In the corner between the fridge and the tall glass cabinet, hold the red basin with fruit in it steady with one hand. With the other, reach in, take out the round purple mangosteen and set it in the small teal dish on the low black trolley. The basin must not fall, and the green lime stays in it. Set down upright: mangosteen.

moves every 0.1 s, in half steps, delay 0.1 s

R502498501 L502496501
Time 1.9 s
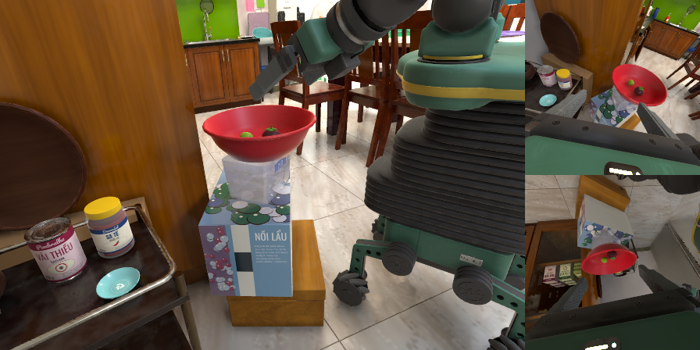C526 R561517504434562458555501416110e649414506 L506520385450554568579496561110e571428386

B498502498
B493508493
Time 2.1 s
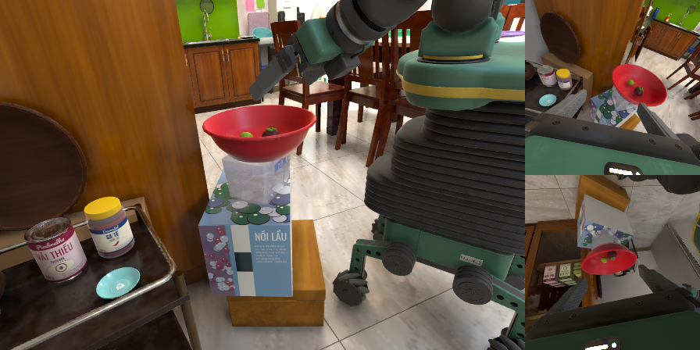C526 R561517504434562458555501416110e649414506 L506520385450554568579496561110e571428386

B486517486
B478526479
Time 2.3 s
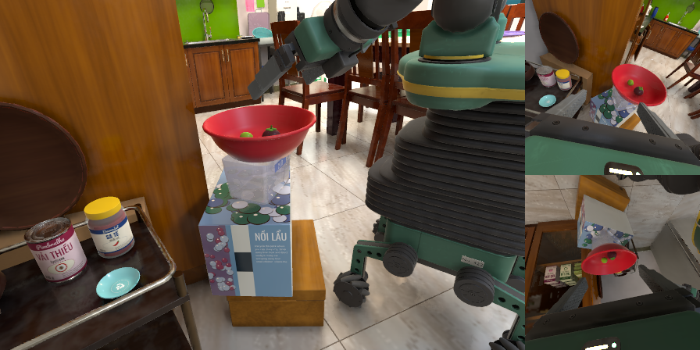C526 R563517503434562458553500415110e649414505 L505519385451554568580496560110e571428384

B472533473
B468539468
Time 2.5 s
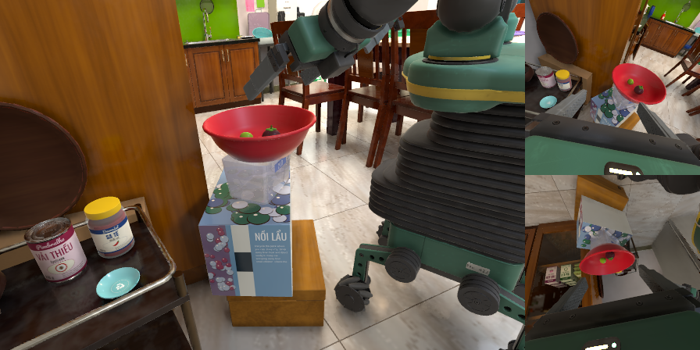C526 R565517497432562461550500414110e651414497 L503519382453554570582496557110e569428380

B464543464
L499500497 B461547461
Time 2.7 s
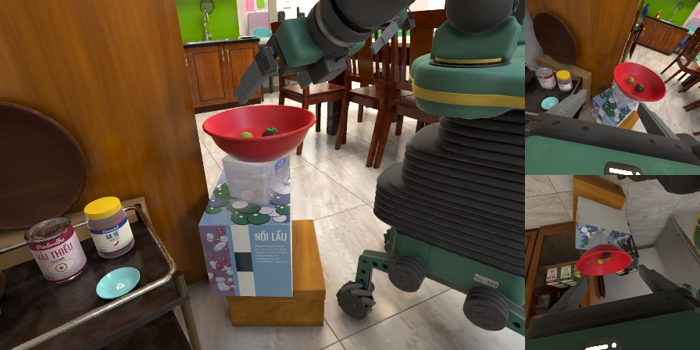C526 R569517486430562466544501410110e656414478 L499519375458554573586496552110e564428367

B459549459
B459550458
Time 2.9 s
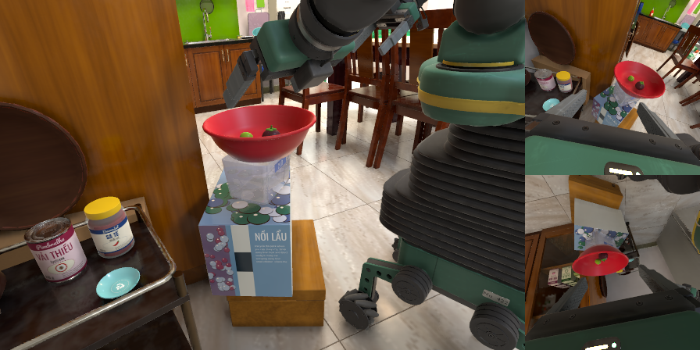C526 R571517479428562469540501408110e657414471 L497519371462554575588496548110e562428363

B460549459
R500498500 B462546462
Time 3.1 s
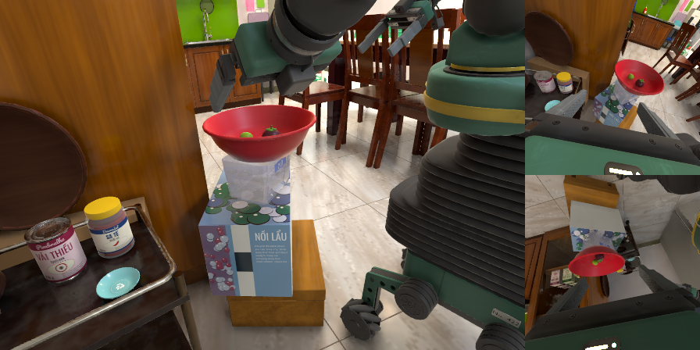C526 R574517469426562474534501406110e659414455 L493520366467554577591496542110e557428354

B465542465
B469537469
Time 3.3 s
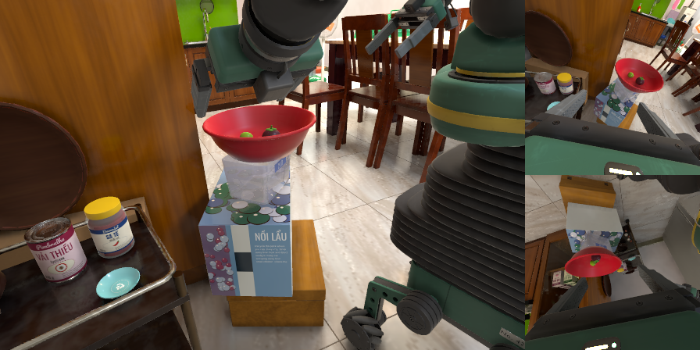C526 R575517459425562478528501404110e660414440 L488520361472554579593496536110e552428345

B473531474
B479524480
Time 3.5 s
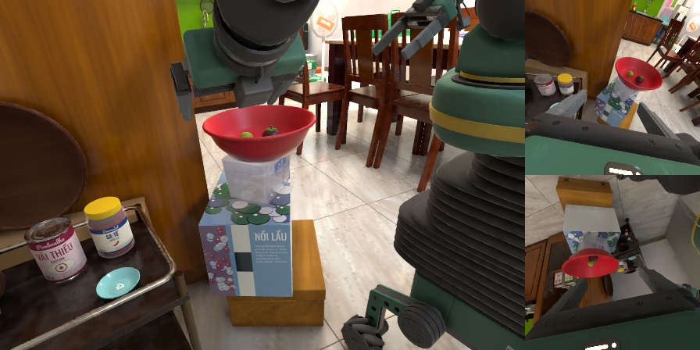C526 R576517452424562482524501403110e660414428 L485520358475554581595496532110e548428339

B487516486
B494507493
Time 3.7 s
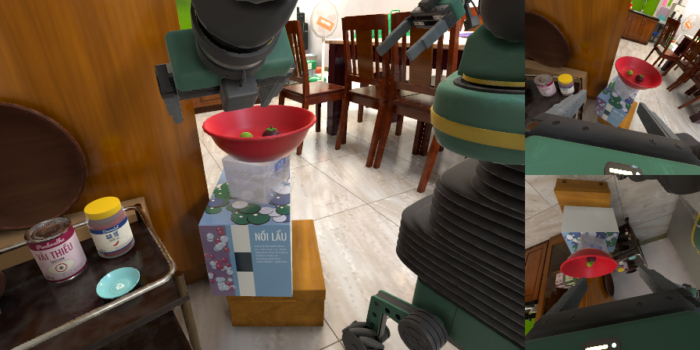C526 R577517447424562484521501402110e660414420 L483520356477554581596496529110e545428334

hold
hold
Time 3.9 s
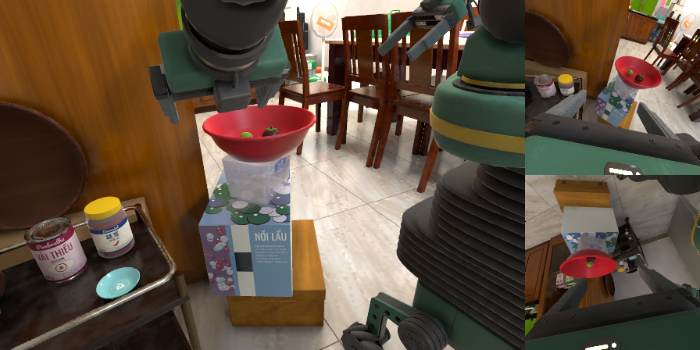C526 R577517446424563485520501402110e659414417 L482520356478554581596496528110e544428333

hold
hold
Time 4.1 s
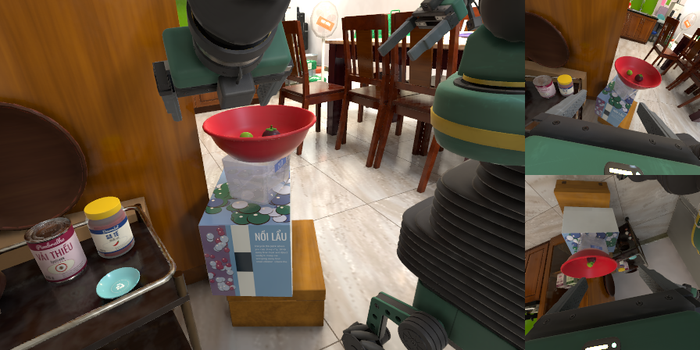C526 R578517447423562484521501402110e660414418 L483519357478554581596496529110e544428333

hold
hold
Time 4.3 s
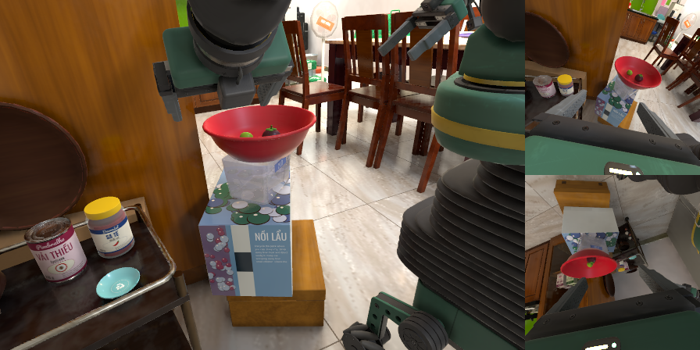C526 R577517447423562484521501402110e660414418 L483520357478554581596496529110e544428333

hold
hold
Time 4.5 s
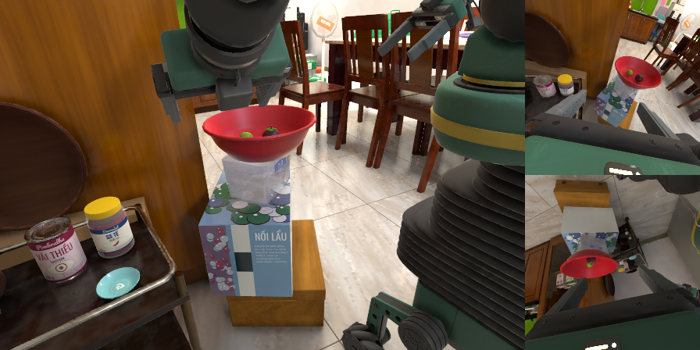C526 R577517447423562484521501402110e659414418 L482520357478554581596496529110e544428333

R494502508502498501500 L504498508
R484506520504496501500 L506500516
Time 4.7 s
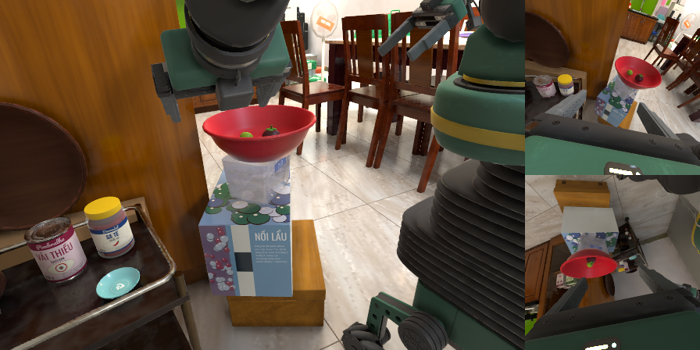C526 R577517447423562484521501402110e659414418 L482520357478554581596496529110e543428333

R473510532509488501500 L509502533498500499500
R467514538514478500500 L513504548497498498500
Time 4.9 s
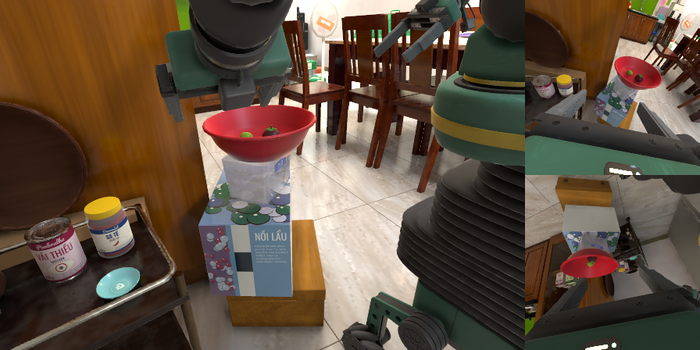C526 R575518450424563484523503403110e657415420 L483520359478554581596496529110e544428334

R467514541520472502500 L517508563494496498500
R471514536522470503497 L519510574489494498500
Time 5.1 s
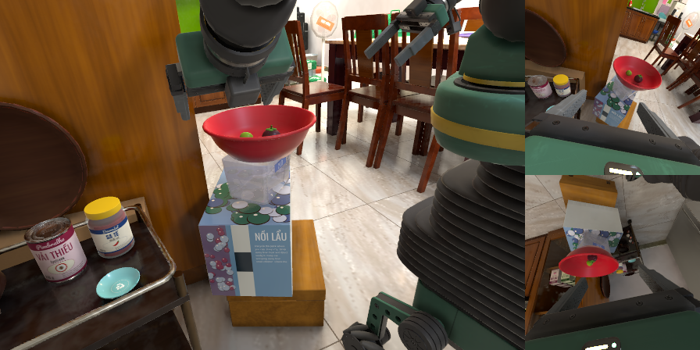C526 R571520454425564480532509406110e653416425 L484521365478555580595495530110e545426336

R473512532524470504500 L522512581486494495500
R471512531524470504495 L522512581486494493497
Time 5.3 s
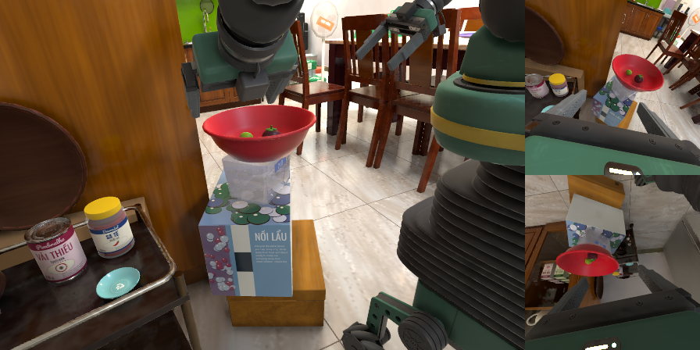C526 R567522458427565477545519413107e647419432 L486523375476560576594496533110e549422343

R471512531523470501500 L522512581486492493500
R471514531523470501494 L520514580485492494496
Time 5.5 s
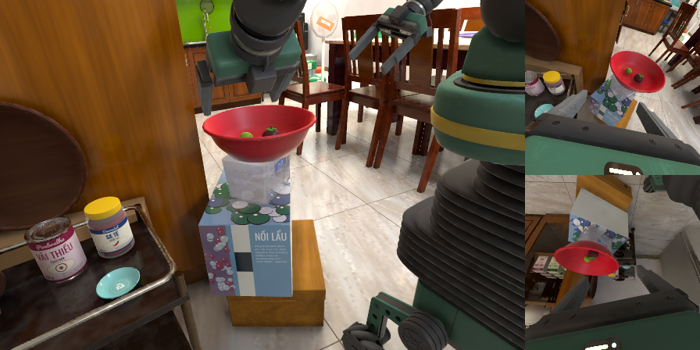C526 R563524462430566474555526420102e643422436 L488525384476565572593495535107e553420348

R473514532524468504500 L523514579485492494500
R474514531524468504494 L523514579485492494496
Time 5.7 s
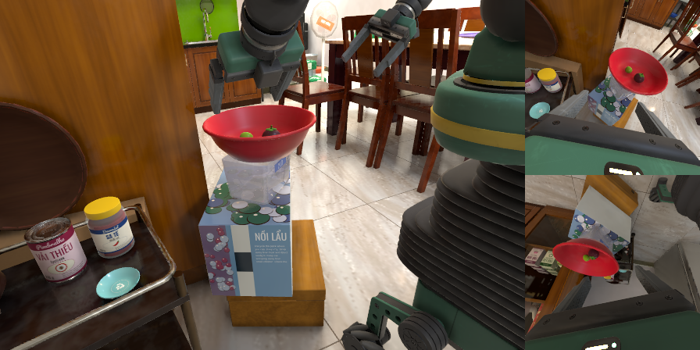C526 R561525464432568472561532427096e641423438 L490527390476568569592495538103e554419350

R473514532525470503500 L523516579485492494500
R471514531525470503494 L521516578485492494496
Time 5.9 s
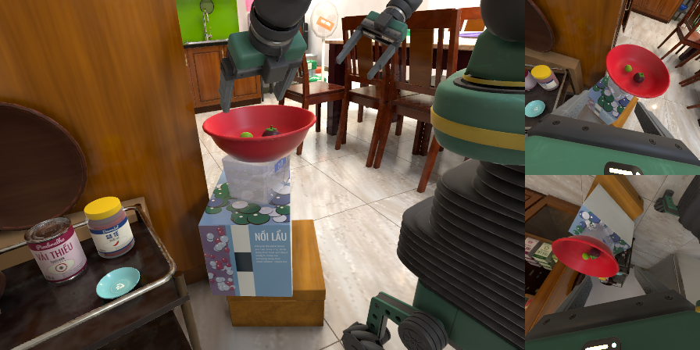C526 R558527468435569470569538438090e638426441 L492529399475573564591495541099e557418354

R471514528522470503500 L521516578485492494500
R472516530522470503494 L521516578485492494496
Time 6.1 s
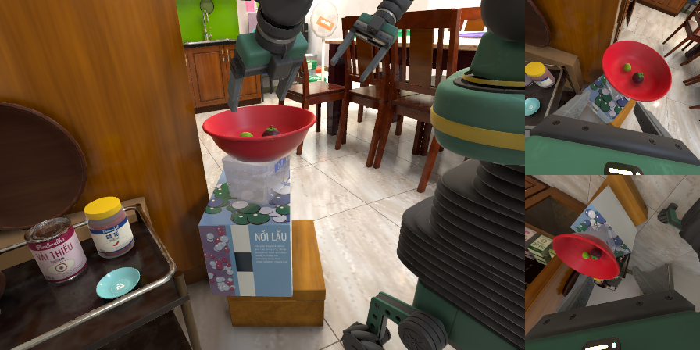C526 R554529471438572469575544450084e635429444 L494531408475577559590495544095e559417357

R471518531525470503500 L520516580487492494500
R472518530525470503494 L519518579486492493496
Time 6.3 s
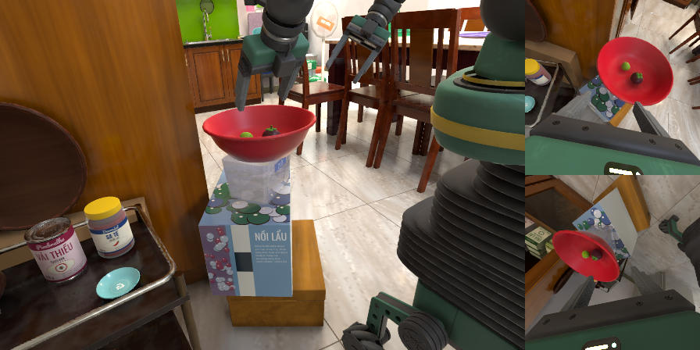C526 R550532475441574468581549467078e630434448 L497534418476581553588495548091e559417362

R472518530525470503500 L520520577485492494500
R472518530522470503495 L520520577485490494497
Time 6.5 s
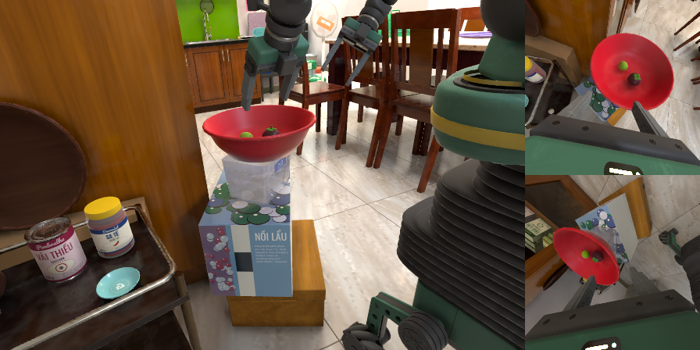C526 R548533477444576468583551477072e628436449 L498536424477584549587496549087e558418364

R471520528522470503500 L520520580486490495500
R471520528525468503495 L519522581486492495500
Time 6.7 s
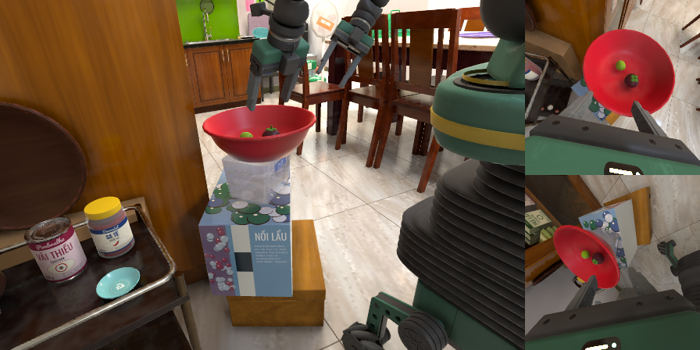C526 R545536481447578468584553491067e625440451 L500538433477587543585497553084e556419369

R471522528525468503500 L519526579486492493500
R472522527524470504500 L518528576485492494500
